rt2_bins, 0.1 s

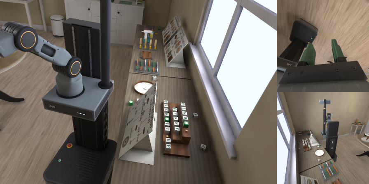R 594 -119 332, 2 3 -100, 69 -72 -1, 44. Base. Camera 900 535 959, -79 -13 -60, -24 97 10

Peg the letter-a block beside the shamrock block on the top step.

0 128 128 128 128 128 128 135 129 128 130
